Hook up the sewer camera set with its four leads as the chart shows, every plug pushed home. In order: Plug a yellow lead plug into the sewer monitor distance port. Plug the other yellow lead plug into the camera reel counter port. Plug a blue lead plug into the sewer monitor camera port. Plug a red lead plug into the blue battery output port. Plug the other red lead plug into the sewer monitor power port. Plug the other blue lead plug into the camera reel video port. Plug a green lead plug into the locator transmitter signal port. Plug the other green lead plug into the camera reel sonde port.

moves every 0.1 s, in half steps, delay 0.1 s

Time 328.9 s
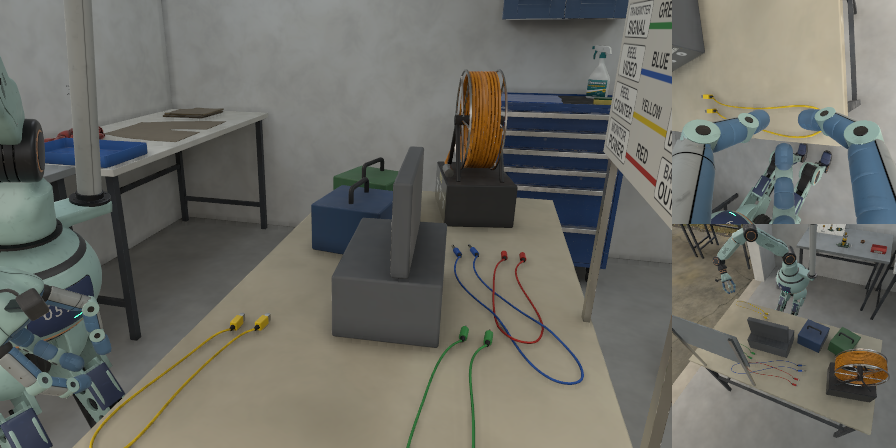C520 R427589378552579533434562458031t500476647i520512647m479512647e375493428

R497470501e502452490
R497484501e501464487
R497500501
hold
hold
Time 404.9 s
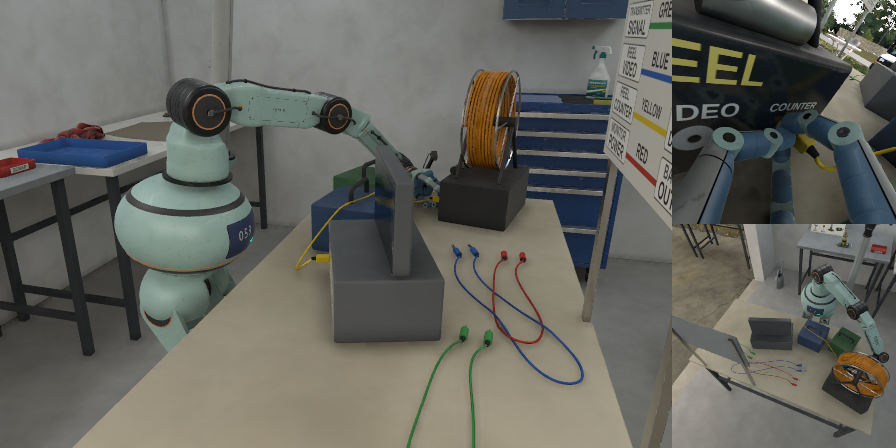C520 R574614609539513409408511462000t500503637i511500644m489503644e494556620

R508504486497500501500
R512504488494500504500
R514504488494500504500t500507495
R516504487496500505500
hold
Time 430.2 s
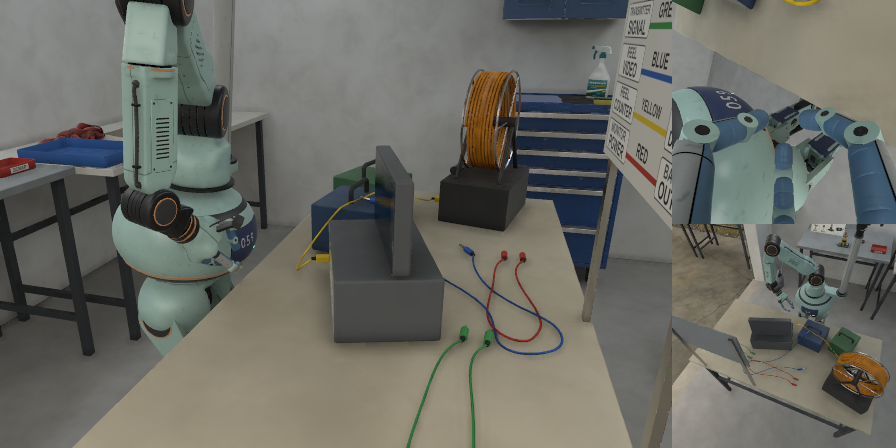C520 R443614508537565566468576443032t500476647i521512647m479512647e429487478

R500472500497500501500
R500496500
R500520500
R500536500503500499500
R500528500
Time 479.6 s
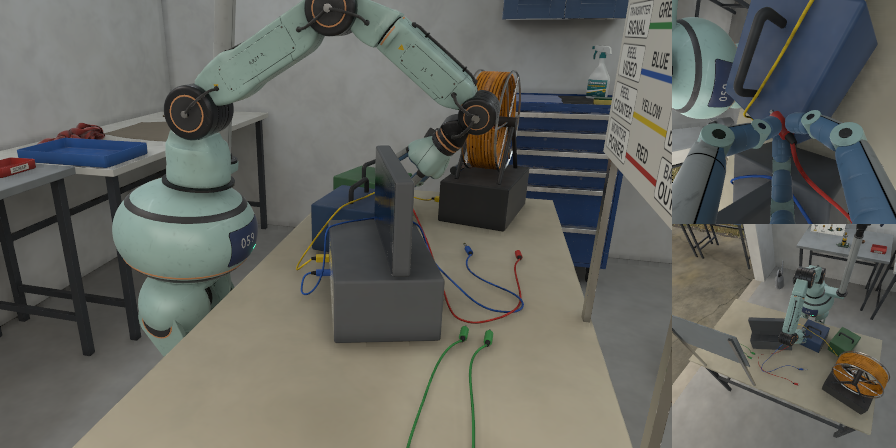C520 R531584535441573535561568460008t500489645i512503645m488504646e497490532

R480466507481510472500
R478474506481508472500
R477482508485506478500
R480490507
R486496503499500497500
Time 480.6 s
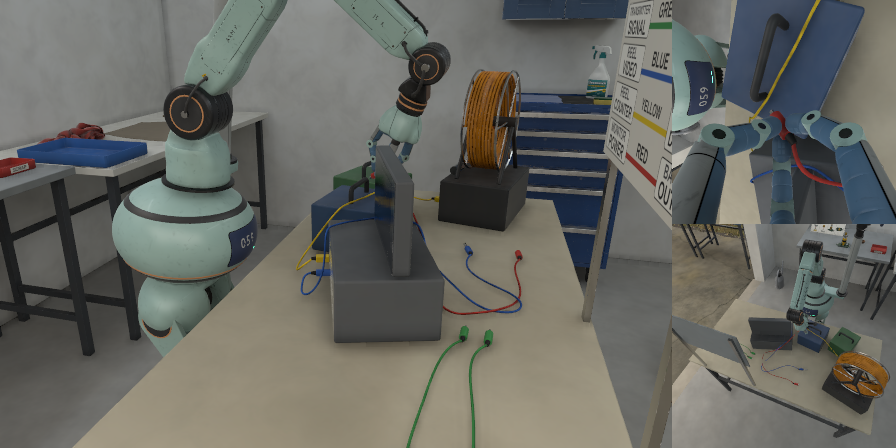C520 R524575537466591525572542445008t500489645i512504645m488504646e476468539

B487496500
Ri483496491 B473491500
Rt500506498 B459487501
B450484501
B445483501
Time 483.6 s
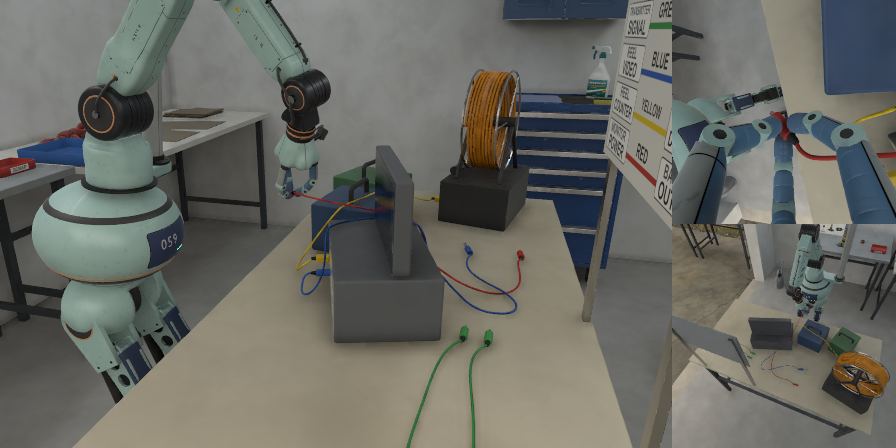C520 R474588540484591539539542418009t500489645i513505646m488506646e428466534

R488508512497536497500
R492506514497536497500
R494502515495536496500
R495502517495538496500
R498500519493538495500
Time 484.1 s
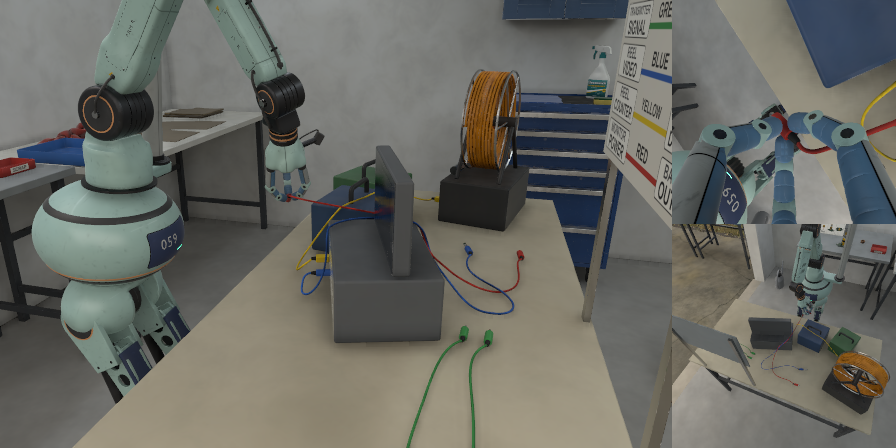C520 R471591544501592538509538408009t500489645i513505646m489507646e422462536

R502498520493536495500
R504498526493536495500
R507498529493536495500
R508498532493536495500
R509498534494536493500
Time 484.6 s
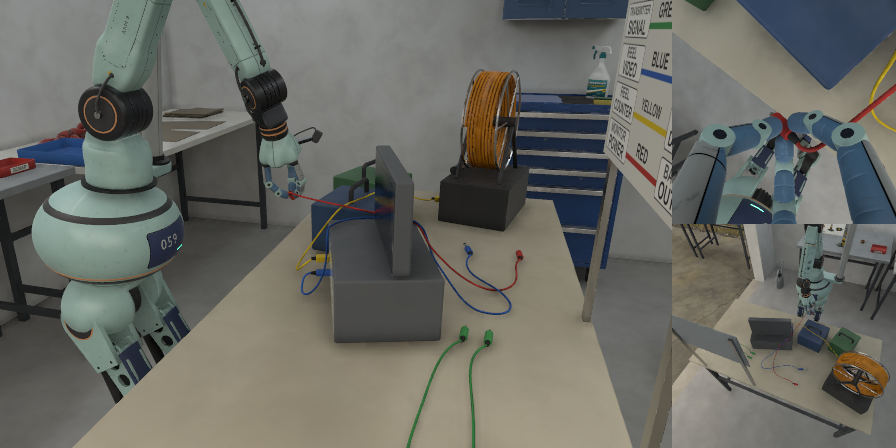C520 R473591550518594529477533408009t500489645i513505646m489507646e415458542

R508498536494536493500
R510498537494536493500
R513498536495536491500
R511500535498536490500
R510500537498536490500
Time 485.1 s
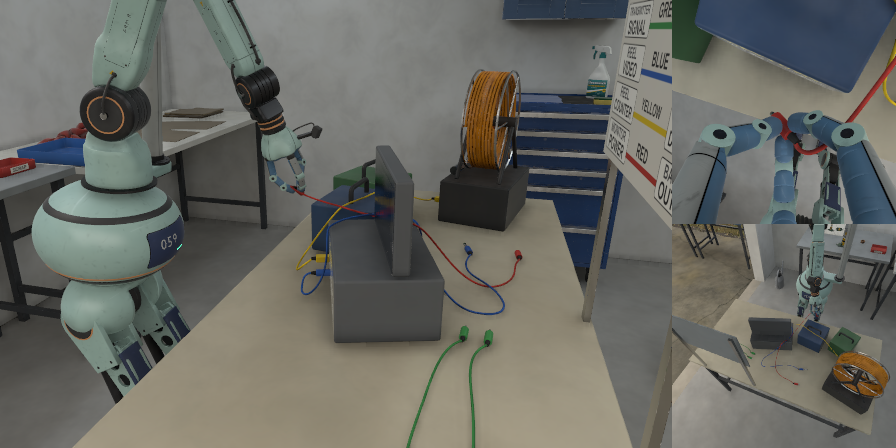C520 R476590559531594515449530419009t500489645i513505646m489507646e412457548

R510502537498536490500
R513500536500536489500
R516502535502536486500
R514502534502534486500
R510502533504534484500
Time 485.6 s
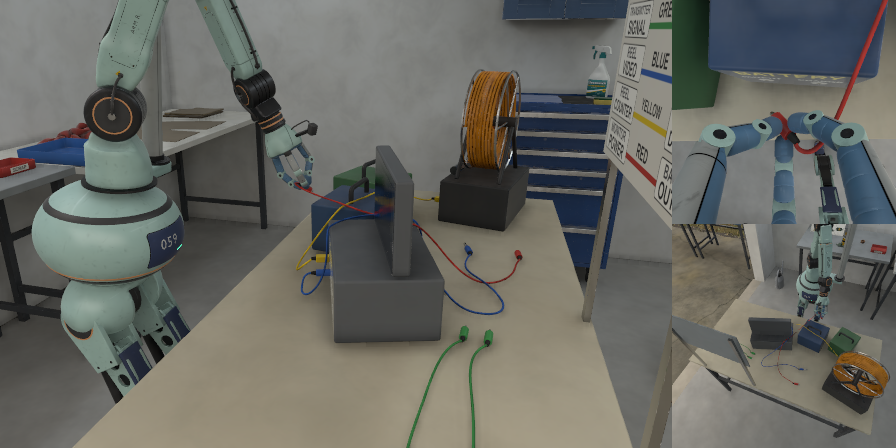C520 R479591568544590501428536441009t500489645i513505646m489506646e414457555

R508502532504534484500i484498493
R505502528503532482500
R502502525503532482500
R501502522506532481500i484498492m514495492
R500502520506532481500
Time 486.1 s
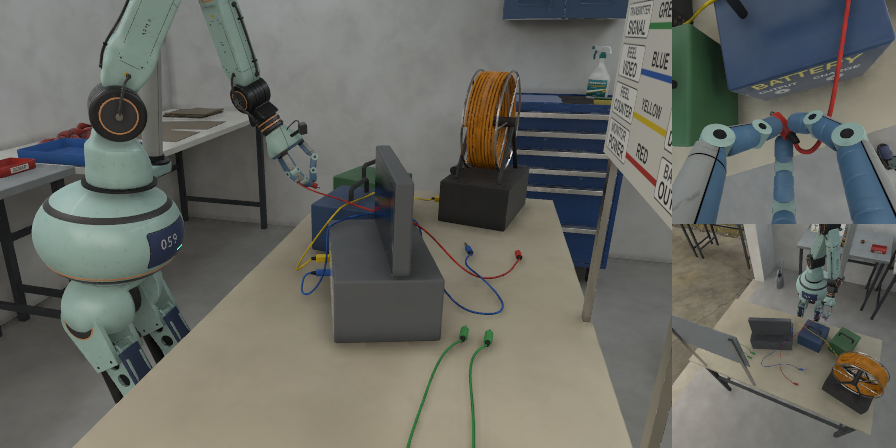C520 R482592576555582488419549467009t500489645i513505646m489506646e418460563

R498502514507530479500
R500500511507530479500
R499502508507530479500
R499502508506528476500
R498500506506528476500
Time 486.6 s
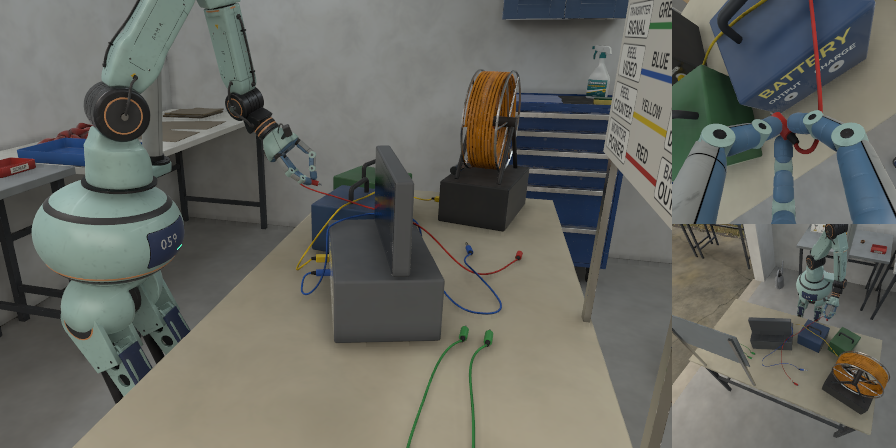C520 R482592579565572475425566494009t500489645i513505646m488506646e422464573

R497500503506528476500
R497500501507528475500
R497500501505522478500
R499502502503512488500
R500500500
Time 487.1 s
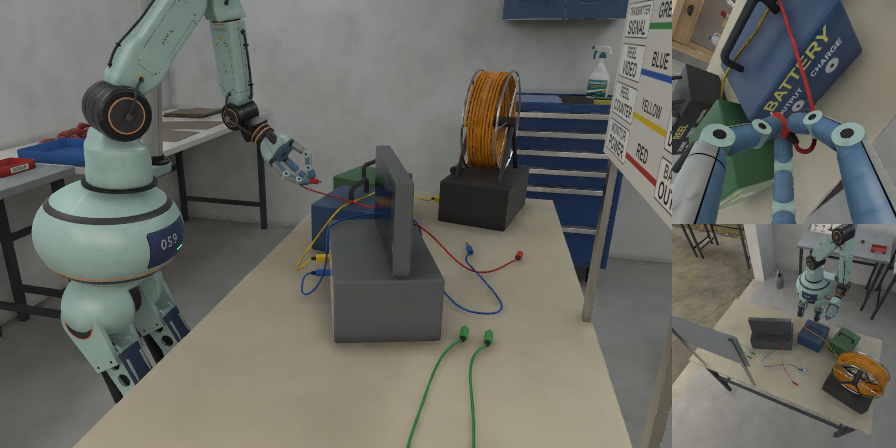C520 R481591579572558461443581515009t500489645i513505646m488506646e426470584

hold
hold
R516500494503502499500
R533500488505502498500
R539502484505504498500
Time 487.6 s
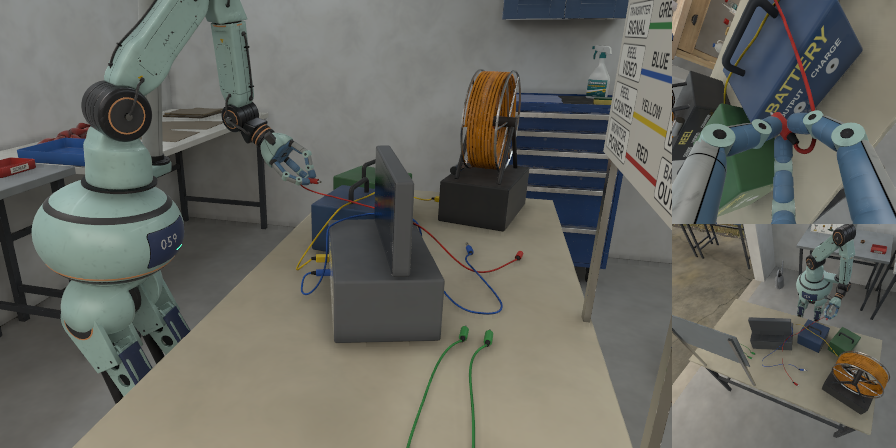C520 R483591579572557460445582517009t500489645i513505646m488506646e427471584

R539500486503504497500
R538500488503502497500
R536500487505502498500
R529504488
R518510493
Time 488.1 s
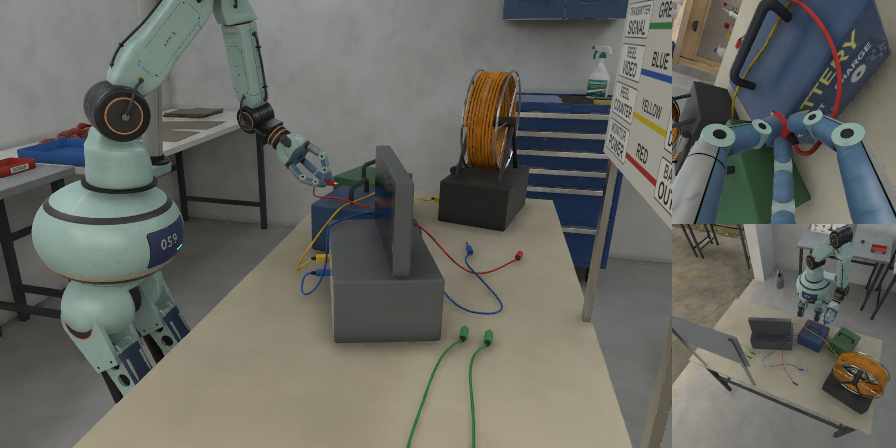C520 R493591575572558461447582523009t500489645i512505646m488506646e431472580

R508514497
R502514501t500501500i489497495m511497495
R500512500i496499499m504499499
R500512500t500499500i501501500m499501500
R500514500
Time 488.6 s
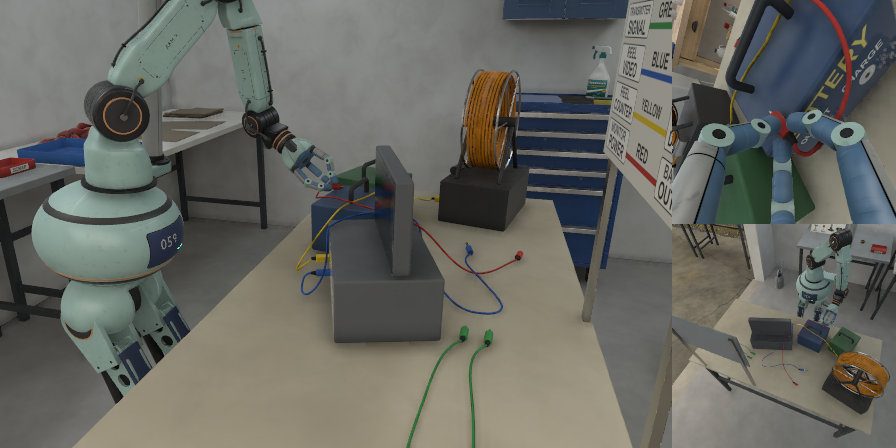C520 R496594574572557461448582523010t500488646i513504646m488505646e434475580

R503516499t500501499
hold
Rt500504499
Rt500501500i499503500m500503501
Rt500503499i495500498m504500499
Rt500505498i493498497m506499498
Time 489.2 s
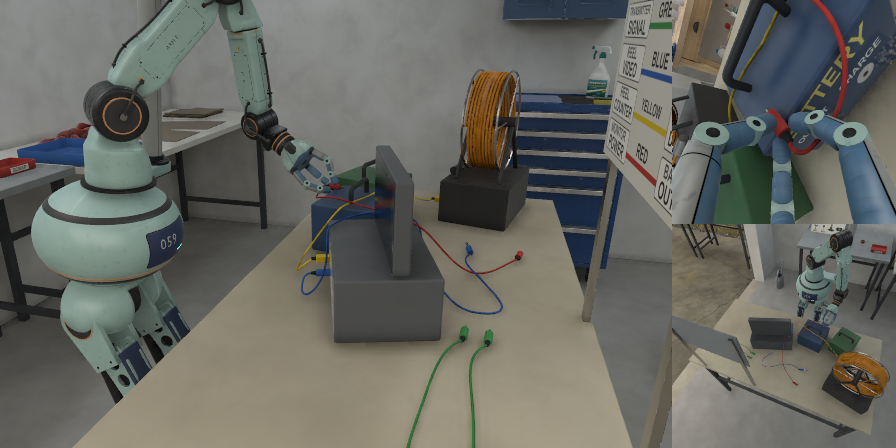C520 R495595575573557461448582523014t500483646i513506646m487505645e435476581

hold
R503508497
R503506497
R503504497
R503500497
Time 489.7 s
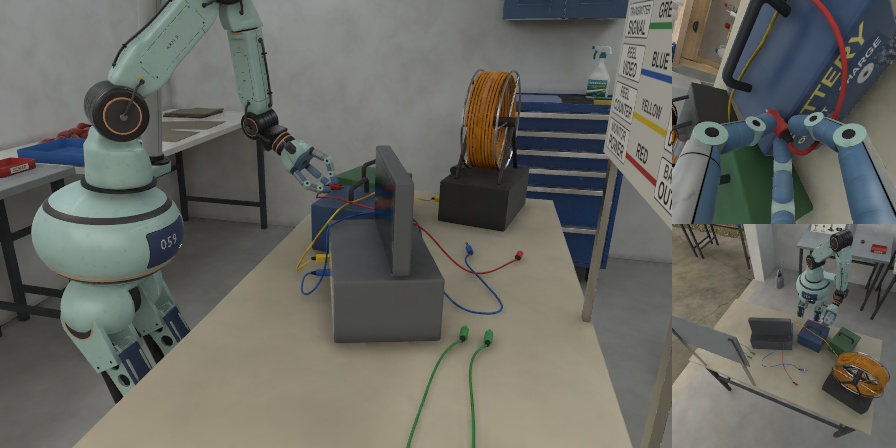C520 R495595574572557461448582523012t500484646i512506645m488505645e435475581

R503494499t500506498i494496497m506498497
R503488499t500506498i493495496m507497496
R497484501t500507497i491495495m508496495
R479488508500502500500t500507497i490494495m509495495
R460496518t500507497i489494494m510495495
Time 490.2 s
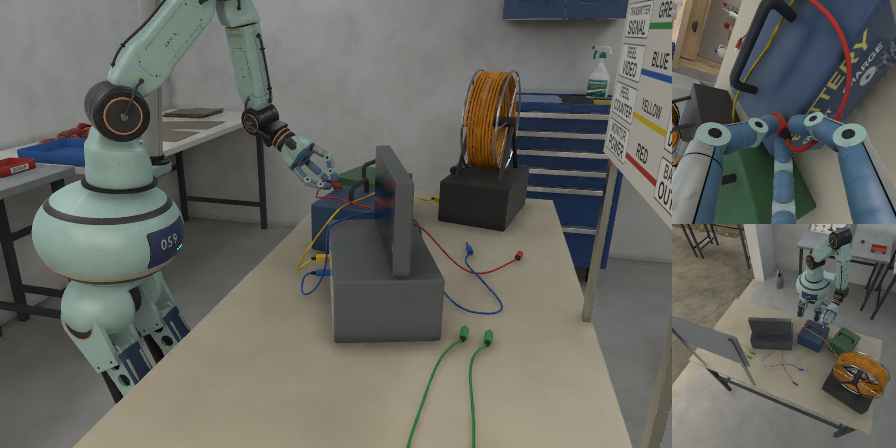C520 R495592574572558461447582523009t500486645i511506645m489505644e433473579

R450516525497498503500t500508496m511495494
R448536526491496507500t500509496i488493493m512494494
R464550519482494507500
R483556508473490506500
R496554500469490502500i488493493m512494493
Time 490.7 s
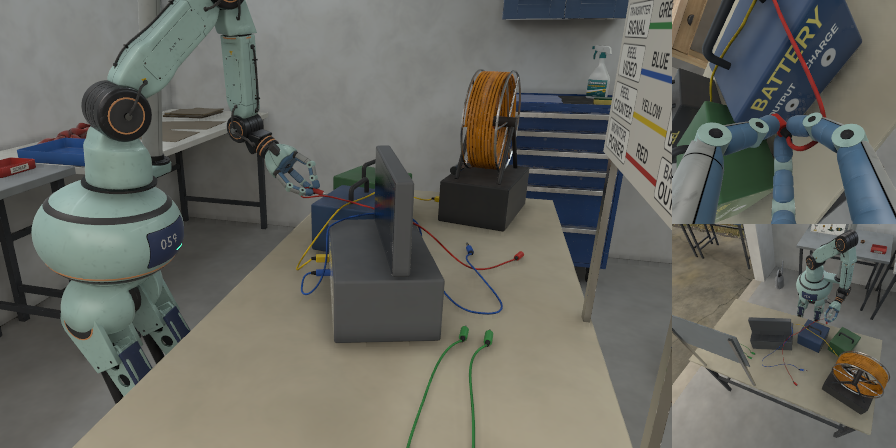C520 R483600580571556458444582513008t500487645i510506645m490505645e432478589

R502548496469490496500
R505540493472490490500
R508536492471492487500
R509532493470492485500
R509528493474492485500
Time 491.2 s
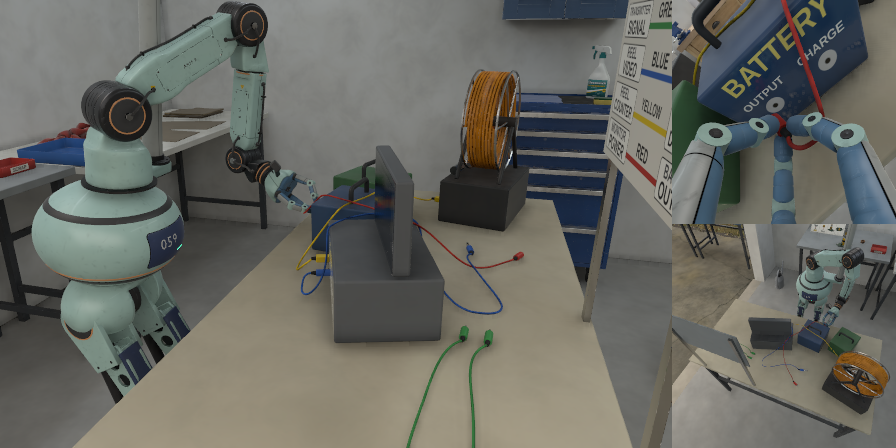C520 R485611578578537450449585484008t500486645i511505645m490505645e441498603

R504516495485496489500
hold
R500500500
hold
hold
hold
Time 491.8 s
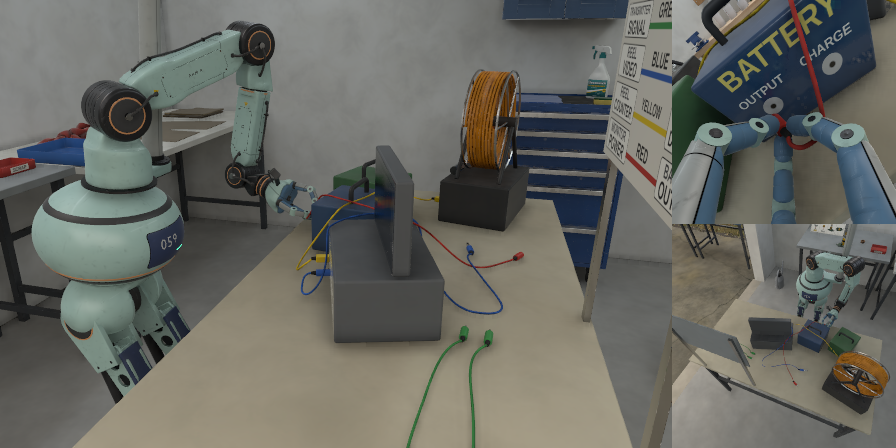C520 R486614577582527449455586474008t500486645i511505645m490505645e445510607

R501502503501514494500
R500502504502528486500
R504504506501532483500
R507504505502530486500
R504502502501518492500
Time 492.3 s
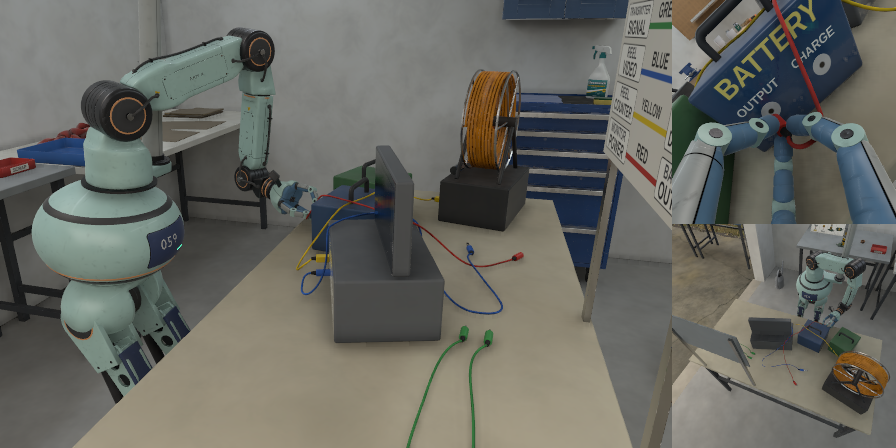C520 R486614578573520435460590483008t500486645i511505645m490505645e444514610

hold
hold
R503500499503502497500
R505500498505504493500
R506500496
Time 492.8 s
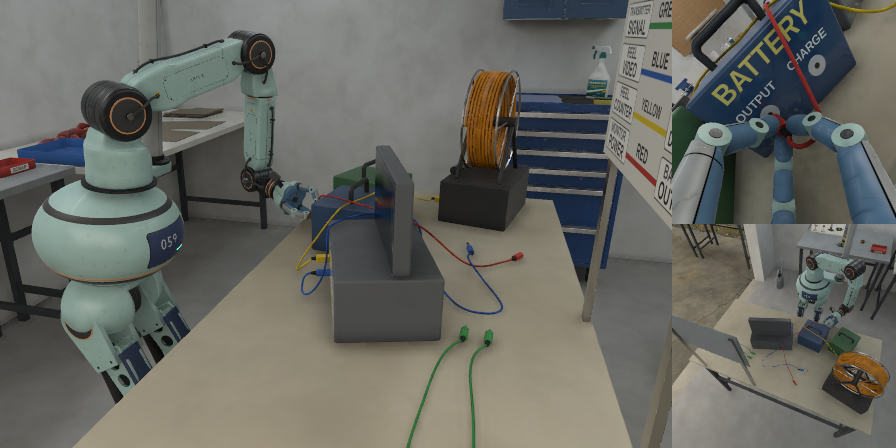C520 R487614577570519431463592487008t500486645i511505645m490505645e444516611

R506500496
R507500499
R507500499
hold
hold
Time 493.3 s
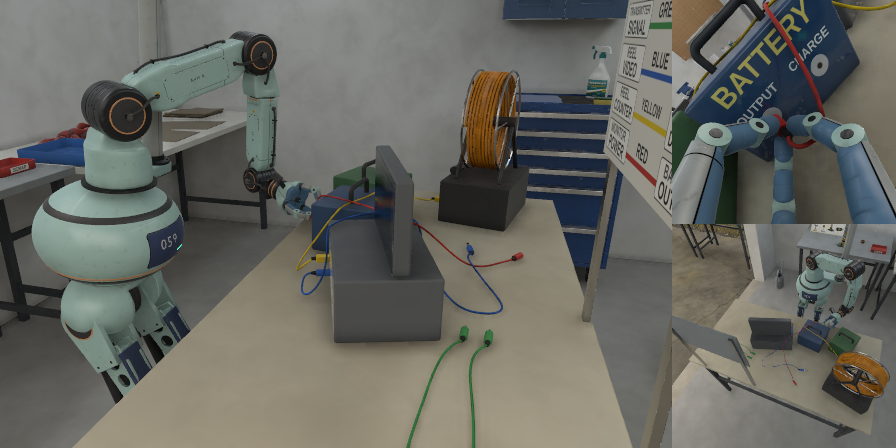C520 R489614577569518430464592488008t500487645i511505645m490505645e445516610

R505500498t500512494i485492491m514492491
R509500495t500516491i480489486m519490487
R510500496t500516491i479489486m520489486
R511500494
R514500493i479488486
R516500494
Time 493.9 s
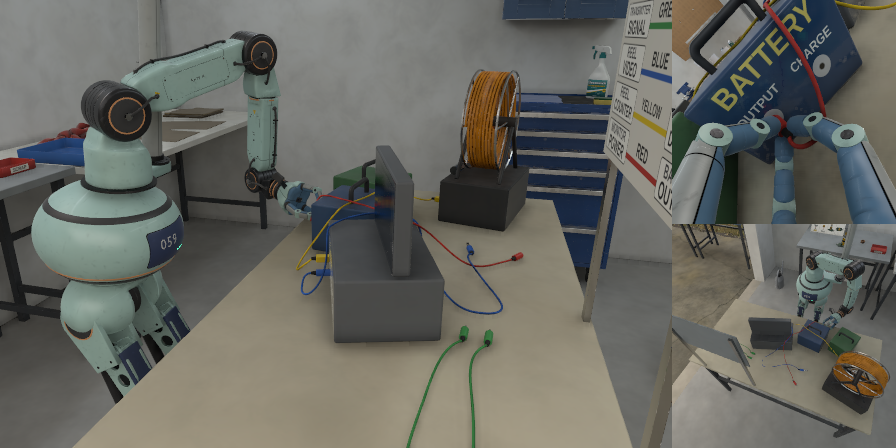C520 R490614576569518430464592488007t500488645i511506645m491506644e446516609

hold
hold
hold
hold
R503500499
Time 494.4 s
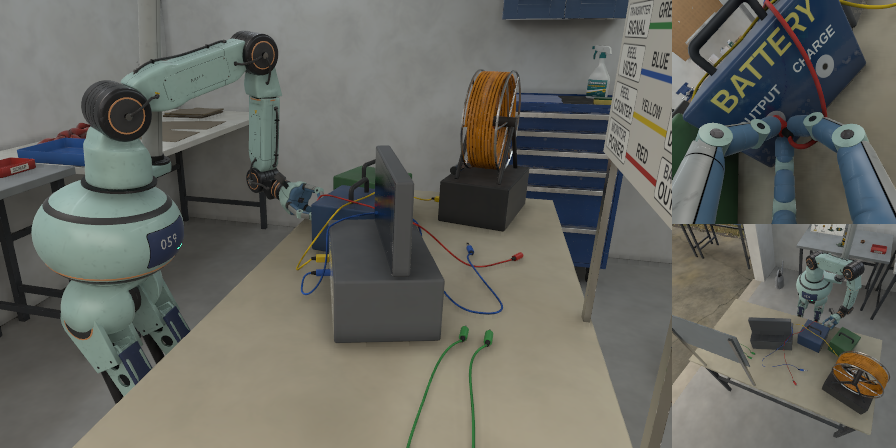C520 R491614576569518430463592488007t500488645i511506645m491506644e447516608

R500500500
R496500500
R492500503m519489487
R492500503t500509495i486492491m513493492
Rt500499499i499500498m500500499
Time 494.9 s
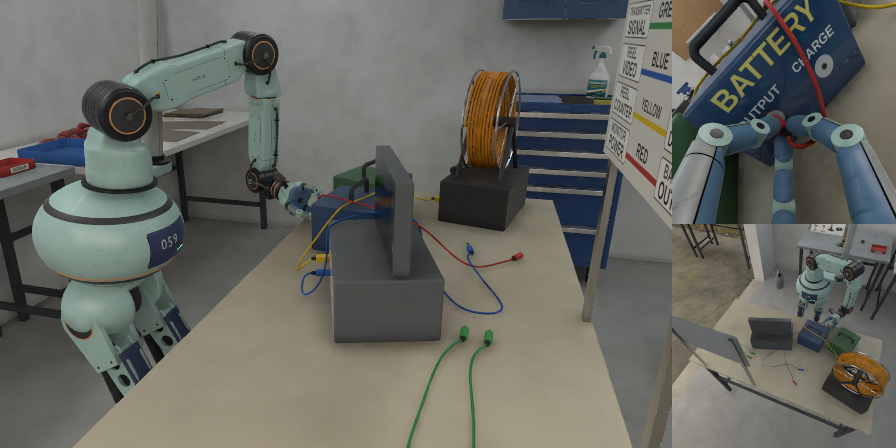C520 R490614576569518430464592488007t500487645i510505645m491505644e446516609

Rt500491501i509506501m491506501
Rt500490502i510507502m489507502
Rt500491502i511507502m489507502
Rt500496501i509506502m495503502
Rm499501501
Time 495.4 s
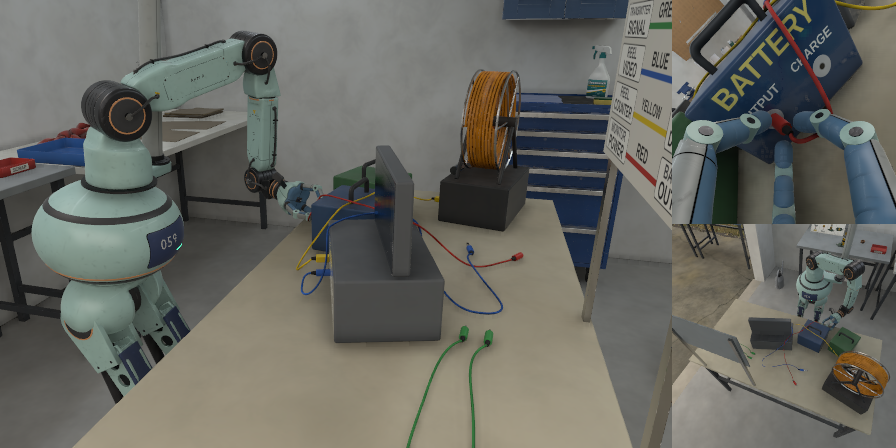C520 R489614576570518431464592488027t500477647i518509646m481511646e446516609

Rt500501500i503503501m501500500
hold
Ri501502501
R497500501i500501501
hold
R497500501i500501500
R497500501i500501500
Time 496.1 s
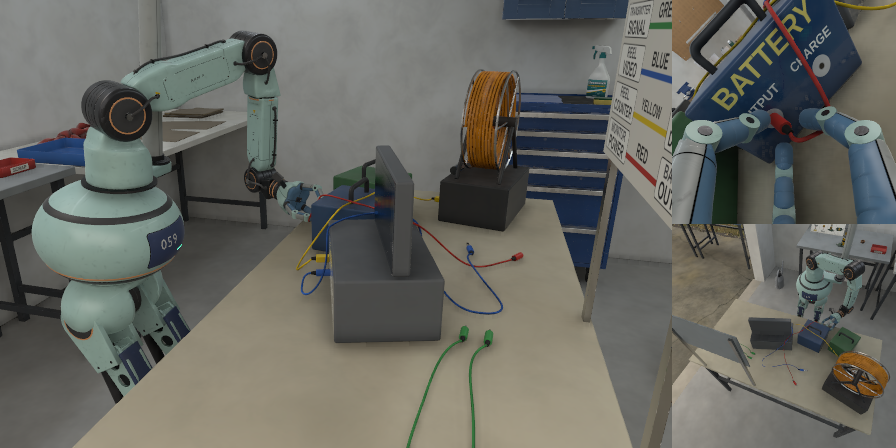C520 R489614577570518430464592488031t500477647i521512647m480512647e446516609

R497500501i500501500
Ri500501500
hold
Ri500501500
R497500503t500499500i501502500m499500500
R481492520
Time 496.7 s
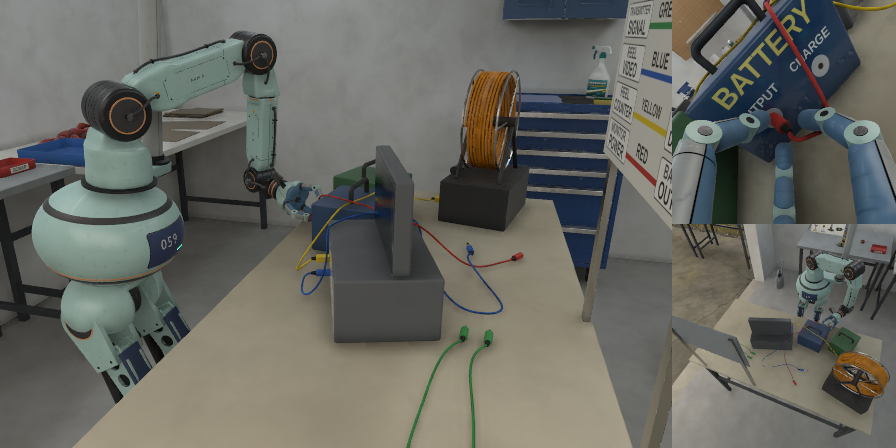C520 R489614577569518430464592488030t500477647i520512647m480512647e445516609

R462480538502500501500
R453466549503498503500
R457454549506498507500i500499500
R484446532513496514500
R513444510522492520500
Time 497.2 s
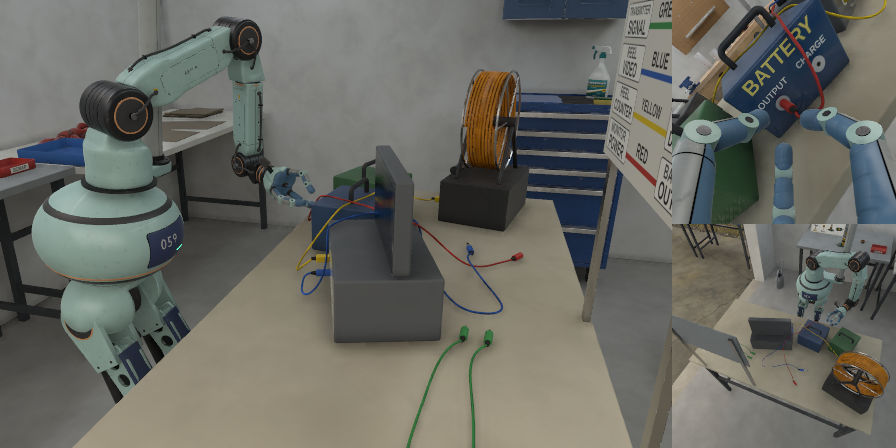C520 R479605588570524433460591491032t500476647i521513647m479512647e435507615

R534440493525490524500
R544438484523486523500
R553434477524484521500
R561428469523482518500
R565426465521480513500
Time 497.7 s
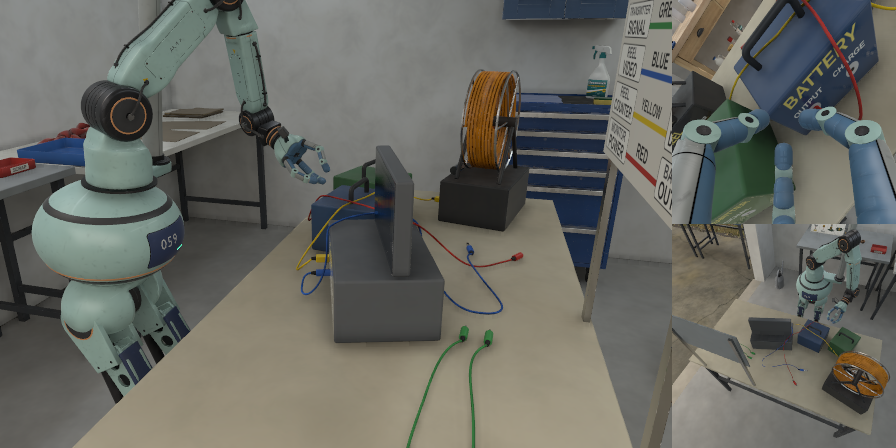C520 R490589585569552450442581504032t500476647i521512647m479512647e430478593

R564428462519480510500
R565426460517480507500
R563426459514480502500
R563426459515478500500
R561428459513478499500
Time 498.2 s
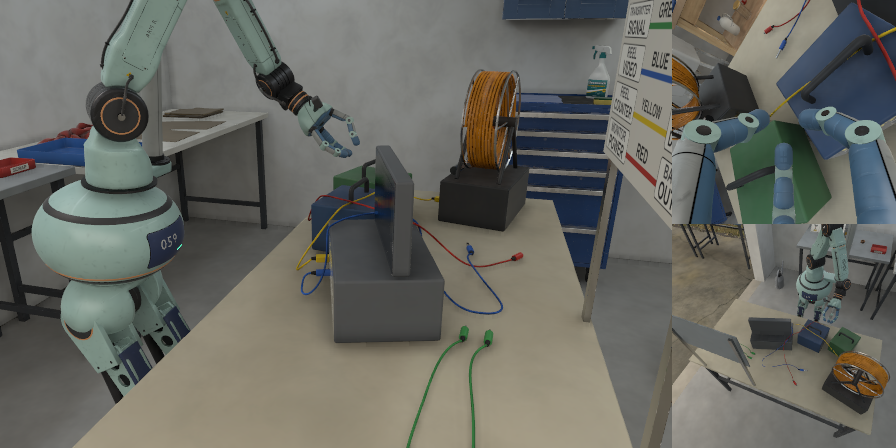C520 R508570575572563473435576505032t500476647i521512647m479512647e420461566

R558430460510480498500
R550438465508482497500
R528462479506490496500
R509486493
R502500501500500500500
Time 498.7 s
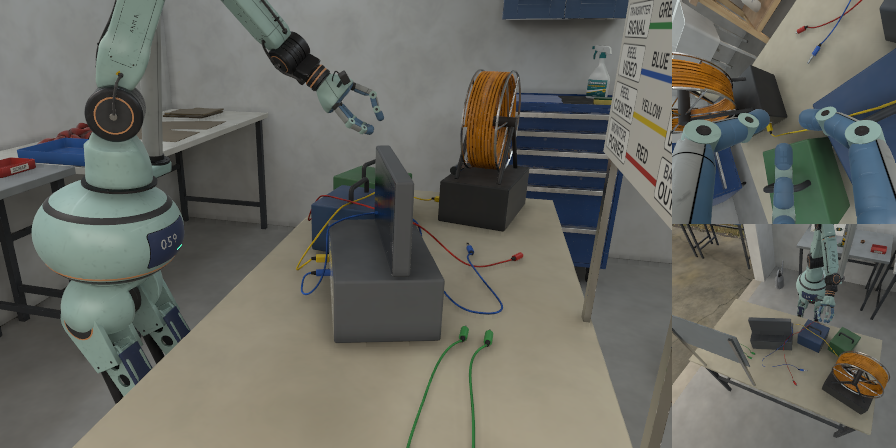C520 R520555567576564489436577501032t500476647i521512647m479512647e411456555

hold
R500500500
hold
B501500500
B508501500
B521503500
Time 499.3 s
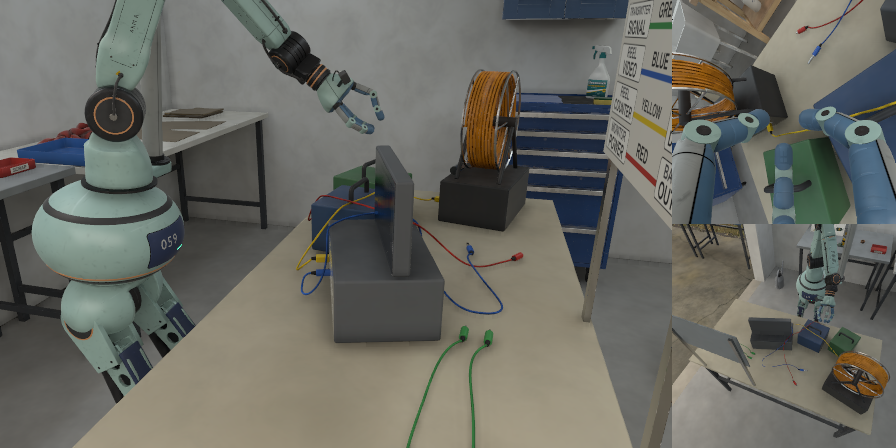C520 R521555567576564489436577501032t500476647i521512647m479512647e411456555

B536506500
B548508500
B555509500
B557509499
B554508499
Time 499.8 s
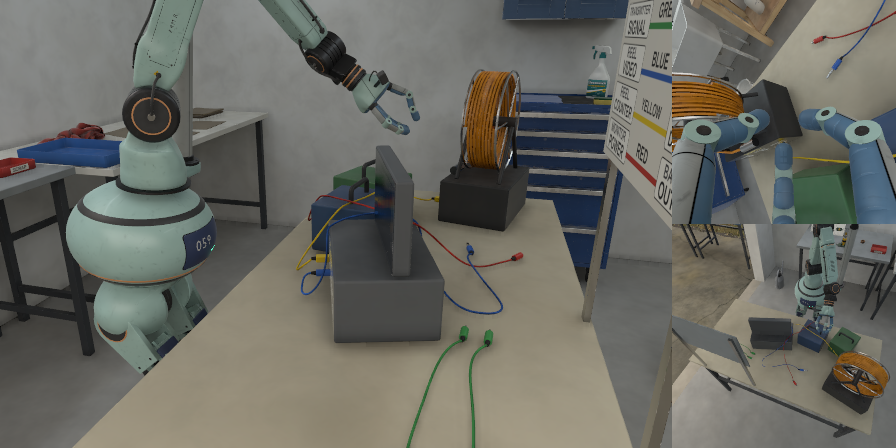C520 R544555565576564489436577501032t500476647i521512647m479512647e432456552

B547507500
B536506500
B523504500
hold
hold
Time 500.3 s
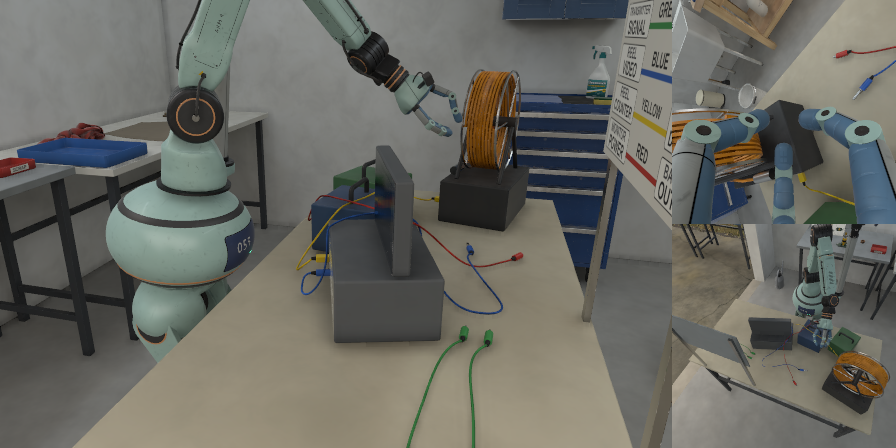C520 R566556562576564489435576501032t500476647i521512647m479512647e456456549

hold
hold
hold
hold
hold
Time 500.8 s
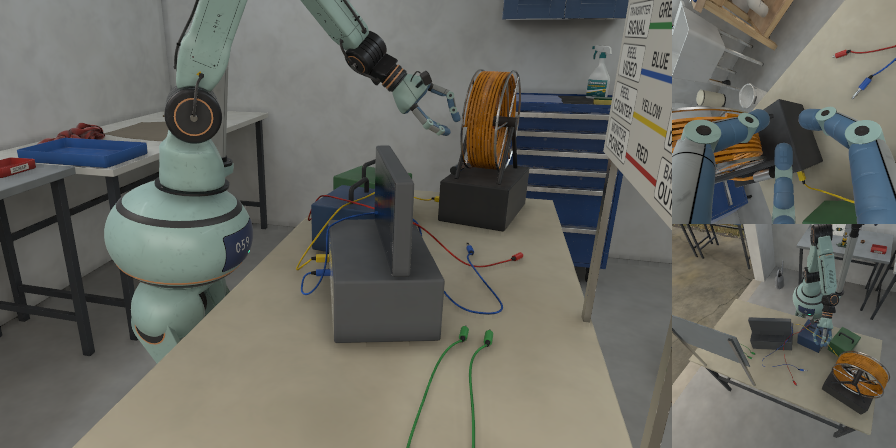C520 R564555562576564489436577501032t500476647i521512647m479512647e455456550

hold
hold
R503502499499498502500
R511510489499486506500
R522518479499474513500
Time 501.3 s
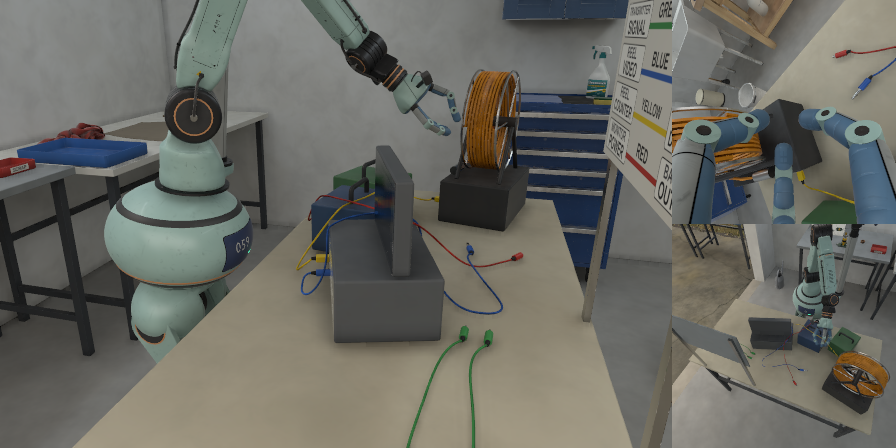C520 R565556562576565490435576500032t500476647i521512647m479512647e455456549

R525522472498468514500
R523522471498466514500
R521524470499468513500
R521524470500468511500
R521528470502464510500
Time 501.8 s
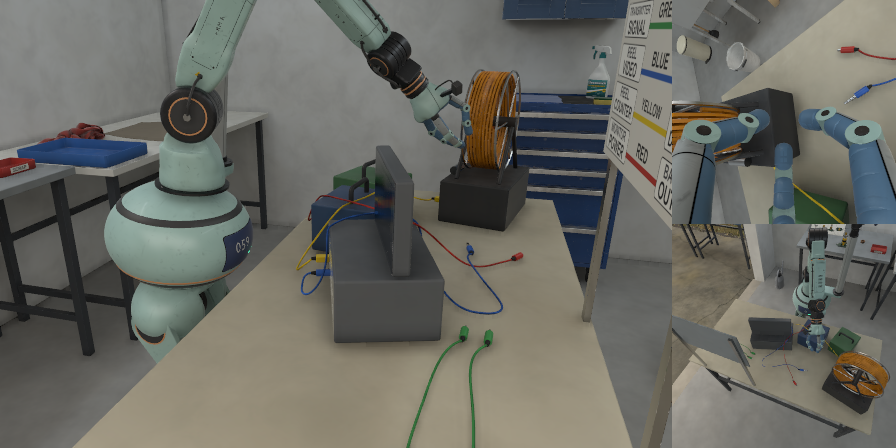C520 R571562555566574511429567478032t500476647i521512647m479512647e462459545

R522528468503464508500
R519530467501466507500
R516532468502466505500
R516534468503464503500
R514536467503464503500
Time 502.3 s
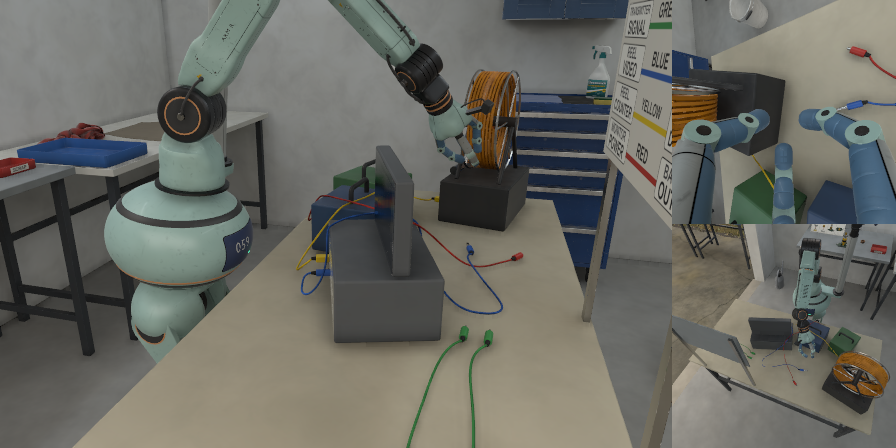C520 R576571547553578533436563456032t500476647i521512647m479512647e474466537

R512536466506466502500
R512536466506466502500
R510538467504464502500
R509540469504464500500
R507540468505466498500
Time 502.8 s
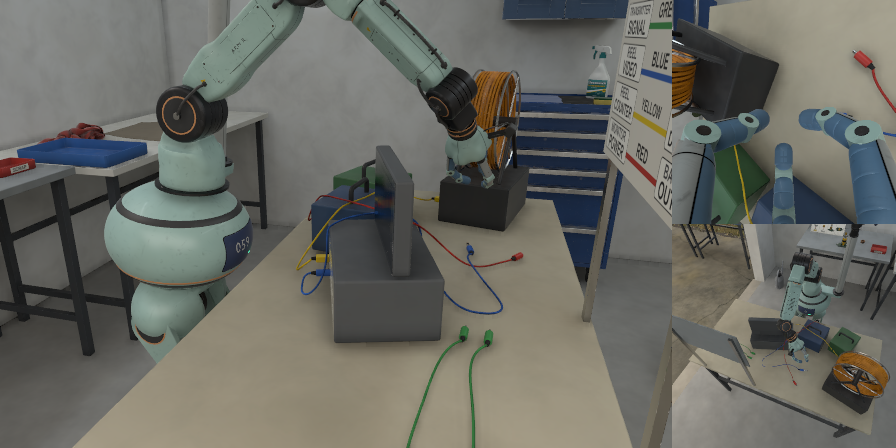C520 R578581538537577551452563439032t500476647i521512647m479512647e487479527

R508540466507466499500
R507540468506466501500
R504542469504466500500
R503542473505464498500
R501544472506464496500
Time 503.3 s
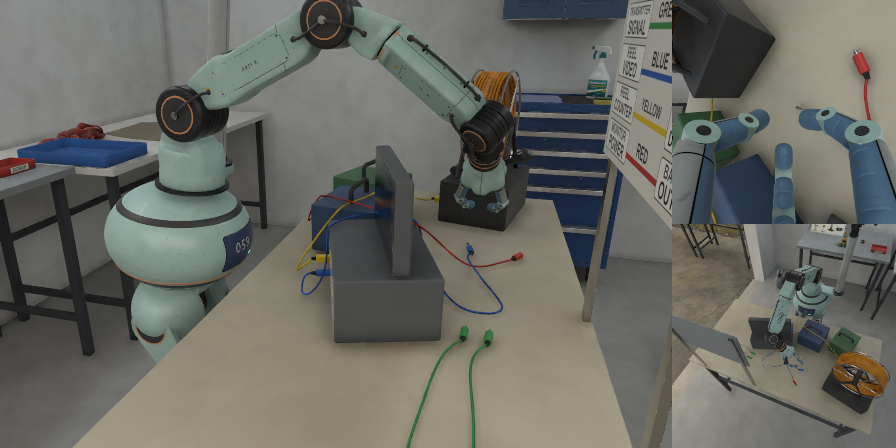C520 R579592530518574565475567430032t500476647i521512647m479512647e498498517

R498546473506466496500
R497548477506466496500
R495552481506466496500
R494556489504468495500
R493556510502478496500
